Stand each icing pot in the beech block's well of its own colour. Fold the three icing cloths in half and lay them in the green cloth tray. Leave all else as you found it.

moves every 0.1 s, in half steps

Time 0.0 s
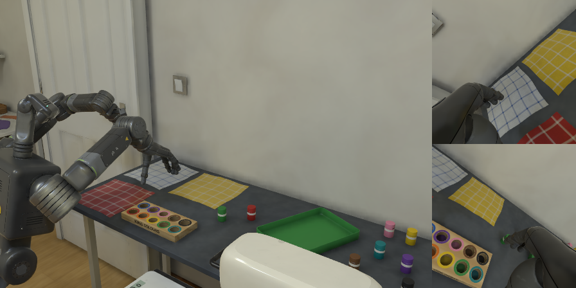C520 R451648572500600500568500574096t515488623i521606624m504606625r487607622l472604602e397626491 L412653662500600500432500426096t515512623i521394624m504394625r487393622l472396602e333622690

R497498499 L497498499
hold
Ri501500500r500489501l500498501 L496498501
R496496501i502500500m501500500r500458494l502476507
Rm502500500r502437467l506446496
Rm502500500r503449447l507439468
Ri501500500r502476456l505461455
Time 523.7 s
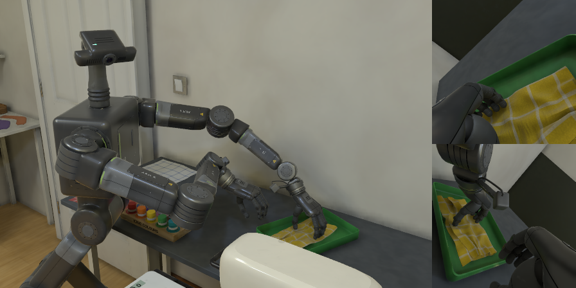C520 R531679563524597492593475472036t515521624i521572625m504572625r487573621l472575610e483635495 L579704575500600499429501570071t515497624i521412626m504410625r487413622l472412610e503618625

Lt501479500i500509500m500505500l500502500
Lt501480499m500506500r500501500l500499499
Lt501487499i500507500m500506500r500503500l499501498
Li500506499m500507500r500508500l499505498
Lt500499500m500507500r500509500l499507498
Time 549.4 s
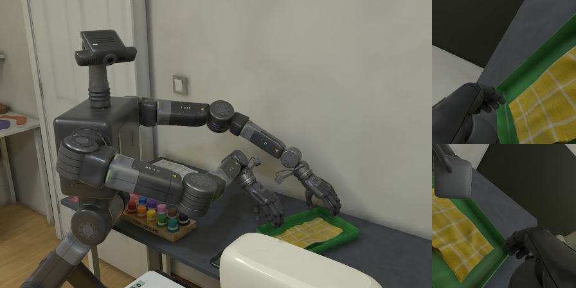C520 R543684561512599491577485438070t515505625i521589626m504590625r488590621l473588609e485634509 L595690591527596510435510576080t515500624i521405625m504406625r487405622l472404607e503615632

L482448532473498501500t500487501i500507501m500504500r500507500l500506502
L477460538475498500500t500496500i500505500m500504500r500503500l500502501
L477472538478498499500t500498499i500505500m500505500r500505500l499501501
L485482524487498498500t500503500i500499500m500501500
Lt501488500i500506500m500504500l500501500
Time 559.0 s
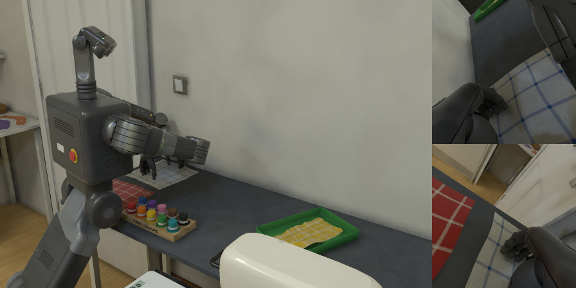C520 R423703694500600500430500571057t515511625i521582626m504583625r488583621l472586609e481642612 L450704724501600499419501559057t515489624i521417626m504417625r487416622l473414609e369621715

R499502498
L499500496
hold
hold
L499498498
R501500497 L499500498
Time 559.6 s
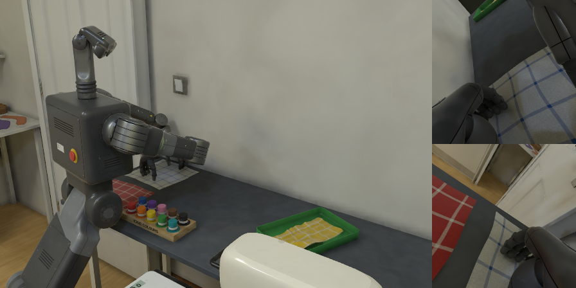C520 R423704694500600500429500571057t515511625i521582626m504583625r488583621l472586609e480642612 L450704724501600500419501559057t515489624i521417626m504417625r487416622l473414609e369621715

R501504497 L499504498
R499506496 L499506498
R499506496 L501506497
R499506496i500501500 L499506498
L499508498t499500501
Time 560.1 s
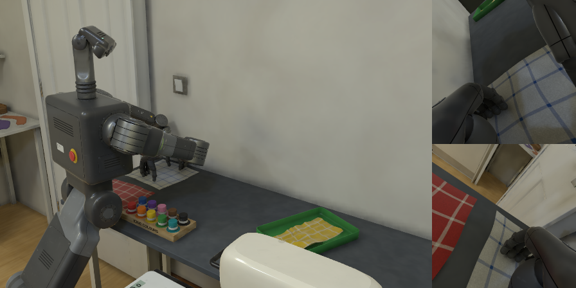C520 R423705694500600500429500571057t515510625i521582626m504583625r488583621l472586609e480642612 L451705724501600500419501559058t515490624i521417625m504417625r487416622l473414609e370622715

Lt499499501
Rt501500499
L497506499
Ri500502500
R499506498500500500500t500501500 Li500499500
hold
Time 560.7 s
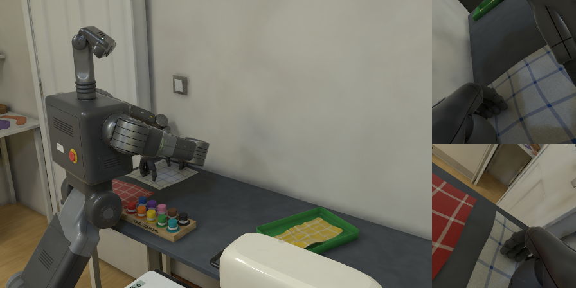C520 R423705694500600501429499571057t515510624i521582625m504583625r488583621l472586609e480643612 L451705724501600500419500559058t515490625i521417625m504417625r487416622l473414609e370622715

Ri501503500 Lm500499500
Rm500501501
Lt499498500
R501506496t500502501i500504500
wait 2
Ri500499500 L499506498501500502500
Ri500498500
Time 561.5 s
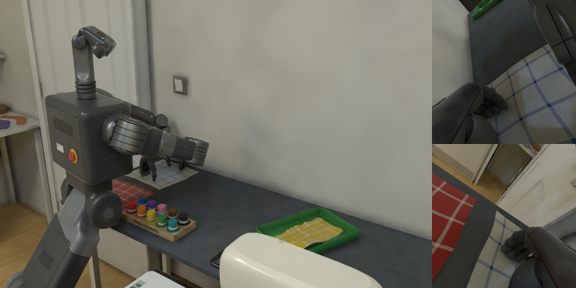C520 R423705694500600501429500571059t515510625i521585625m504583625r488583621l472586609e480642612 L451705724500600500419500559058t515489625i521417625m504417625r487416622l473414609e370622715

Ri500499500m500500501r500499500l500498500
Rt500505500i500498500m500498500r500495500l500494500 Lt499499499m500500501
Rt500509499i500496500m500497499
hold
Rm500497500r500498500l500499500 Lt500501500
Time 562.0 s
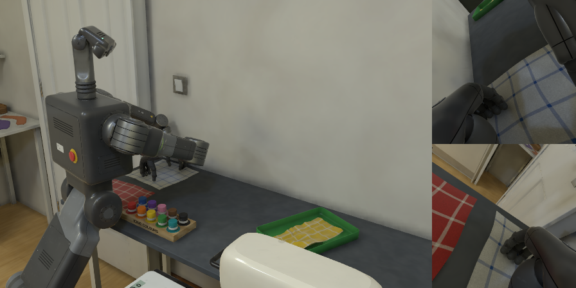C520 R423705694500600501429500571053t515513624i521583625m504580625r488578622l472580609e480642612 L451705724501600500419501559056t514489624i521417625m504417625r487416622l473414609e370622715

Rt500506500r500497500l500498500
Rt500504500m500498500r500497500
Rt500503500r500497500l500498500
Rt500504500i500497500 L497506499500500500500t501498501i500501500m500501501r500502500l500502500
Rt501515499i500492500m500496500l500499500 Lt501495500i500505500m500505500r500505500l500506500
Rt502527495i499485498m500493499 L497508499m500505500
Rt503537490i499479497m500491498l500499500 Li500505500m500506500r500505500l500505500
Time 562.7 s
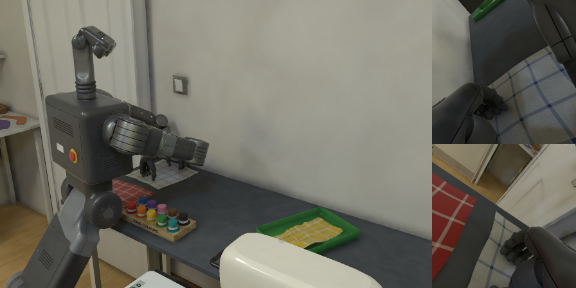C520 R423705694500600501429500571041t515521624i521578625m504575625r488575622l472577609e480642612 L451705724501600500419501559055t515489624i521421625m504418626r487420622l473419609e370622715

Rt503533489i500479496m500489498r500495500l500495500 Lt500499500i500505500m500501500r500505500l500506500
Rt502519493i500482496m500489498r500492500l500492500 Li500505500r500505500l500506500
Ri500487497m500490499r500491500l500491500 L497506499i500505500r500505500l500506500
R501504496t500506499i500489497m500492499r500492500l500492500 Li500506500r500505500l500505500
Rt501507498i500487497m500494500r500493500l500493500 L496506499r500505500l500505500
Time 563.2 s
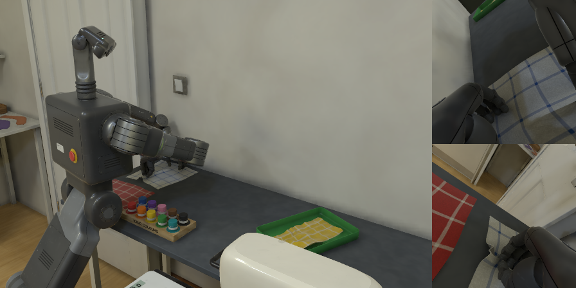C520 R423705694500600501429499571000t518551616i521562623m504560623r488565622l472567609e480643612 L451705724501600500419501559054t515490624i521423626m504419625r488427622l472428609e370622715

R502506495t501508497i500487496m501494499r500495500l500495500 Li500502500r500502500l500501500
Rt501510496i499485496m501494499r500495500l500495500 Lt501486499i500507498m500504499r500499500l500496500
Rm500494498 L496508499t502473496i500515497m500507499l500496500
Rt501511495i499484495m500494498r500497500l501497500 Lt503461491i499521495m500511498
Rt501513494i500483494m500493498r500497500l501497500 L501506496t503462490i499517496m500510498r500502500l500502500
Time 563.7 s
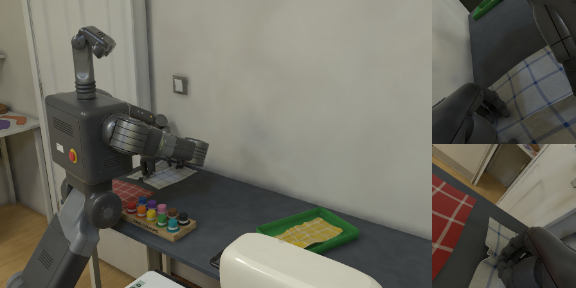C520 R423705694500600501429499571000t518550617i520561624m504557623r488558622l472560609e480643612 L450705725501600500419501559025t516471622i521437623m504424624r487428622l472426609e370622715

R502508495i500483494 Lt502475491i499513497m500512498r500506500l500506500
Rt501514493m500494498r500498500l500498500 L497504499t501489496i500510498m500511499r500509500l500509500
R500508494i498481494m500493498r500498500l500498500 L496504499t501490496i500512497m500511499r500508500l500508500
R500506494t500515492i498481493r500498500l500498500 L496506499t502487495i500514496m500508499r500507500l500507500
Rm501493497r500498500l500498500 Lt502486494i499516495m500506499r500506500l500506500
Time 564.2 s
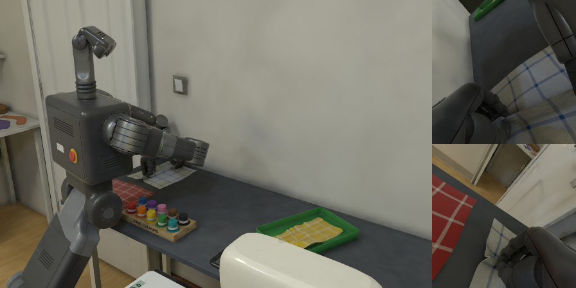C520 R423705694499600501429499571000t518550618i520561625m504555624r488555622l473557609e480643612 L451705724502600500419501559000t517455618i521442624m504439623r487438622l472436609e370622715

Rt501517491i500480492m501493497r500498500l500498500 L496508499t502485493i499516494m500505499r500505500l500505500
Lt502483492i499518494m500506499r500504500l501504500
Lr500503500l501503500
Rr500499500 Lt503482491i500519493m501506498r500503500l500503500
Rm500492497 L496508501t503480490i500520492m501506498r500503500l500503500
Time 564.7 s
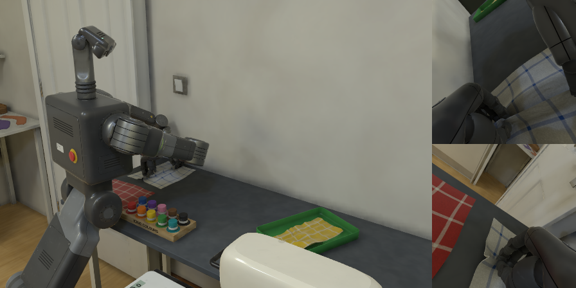C520 R423705694500600501429499571000t519551618i522561626m504554624r488553622l472555609e480643612 L451705724502600499419502559000t516456620i519443625m504442623r487445622l473443609e370622715

Lt503479490r500503500
Rt500517491l500499500 L496508501m500506498l500502500
Rr500499500 Lt502478490i499521492m500507498
Ri497479492 L495506498t502478489i498521491r500502500l500502500
Li499522491m500508497
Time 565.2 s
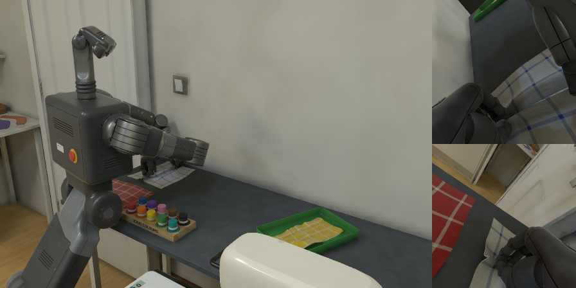C520 R423705694500600501429499571000t519551619i523561626m504553624r488552622l472554609e480643612 L451705724501600499419502559000t516456621i519444626m504443624r487447622l472446609e370622715

Rt500518490m501492496 Lt503476488i500523490r500502500l500502500
Rr500499500l500499500
Ri500478491 Lm501508497r500501500
Li499523490r500501500l500501500
hold
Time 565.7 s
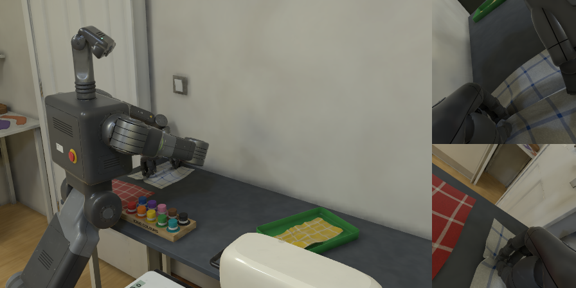C520 R423705694500600501429499571000t519551619i525559626m504553624r488551622l472553609e480643612 L450705724501600499419501559000t516456621i520444626m504445625r487450622l472448609e369622715

Ri495480492 Lt503475487i499524490
L497508499m500508496r500501500l500501500
Lt502474487
hold
Lr500501499
Ri497480491 Lt502473486i497524489m500508496l501501500
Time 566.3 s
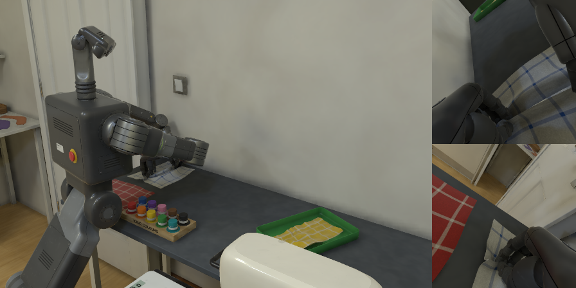C520 R423705694499600501429499571000t517551619i523559626m504553624r488551622l472553609e480643612 L451705724501600500419501559000t517457622i522444627m504445625r487451622l472449609e370622715

Lr500501500
hold
Rt502518490 Lm501508496
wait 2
R504504499t501512495i498483494m501495498r500501500l500501500
R505500496t499498501i498492497m501501499r500505500l500505500
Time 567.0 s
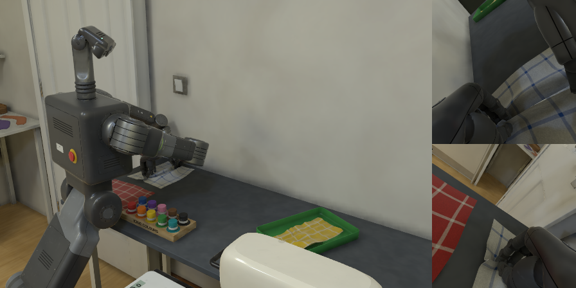C520 R423705694500600501429499571000t517551619i523559626m504553624r488551622l472553609e480643612 L450705724501600499419501559000t516457622i521444627m504445625r487452622l473450609e370622715

R505498496500500500500t498482505i498502499m500509501r500507499l500509500
R505496496501500502500t498484505i498497499m500505501l500506500
R507496495501500504500t498478505i499503499m500509501r500508500l500507500
R506496494501500504500t499491502i500502500m500503500r500505500l500504500
R507498491503500503500t500491500i500508500m500507500r500509500l500508500
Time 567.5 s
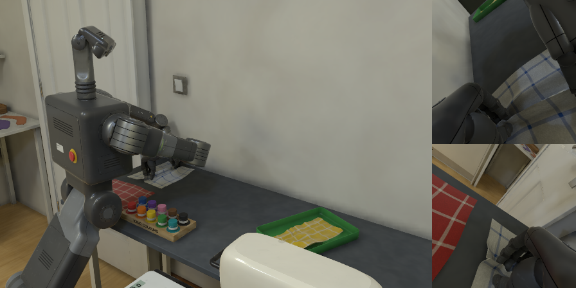C520 R424704693498600502429497571017t515530625i521561625m504562625r488562621l472563609e481643610 L450705724501600499419501559000t516457622i521444627m504445625r487452622l473450609e370622715

R507498491503500503500t500500499i500502501m500501500r500502500l500503500
R506500494t500496499i500506500m500506500r500506500l500507500
R503502497t500496500i500504500r500504500
hold
R500500500r500502500
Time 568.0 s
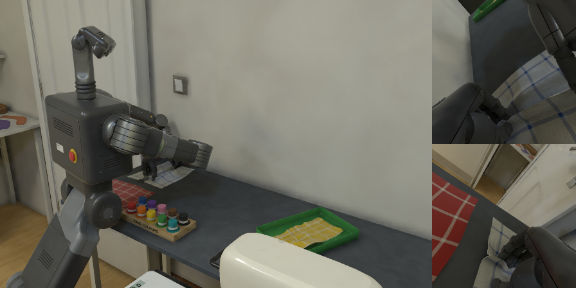C520 R425705692497600503429496571027t515526624i521568625m504568625r488569621l472571609e483644608 L450705724501600499419501559000t516457622i521444627m504445625r487452622l473450609e370622715

hold
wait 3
R502500499t501499500
R503500501
hold
Rt500499501
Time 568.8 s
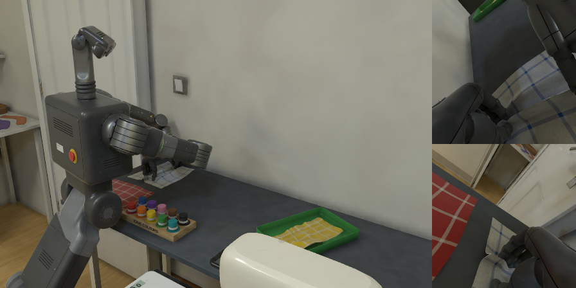C520 R425705692497600503429496571029t516524624i521569625m504569625r488570621l472571609e483644609 L450705724501600499419501559000t516457622i521444627m504445625r487452622l473450609e370622715

hold
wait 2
R504502499503498503500
Rt499504500i500497500m500497500r500498500l500497500
R502504499503500503500t499507499i500495500m500495500r500496500l500495500
R498504501i500495500m500495500r500496500l500495500
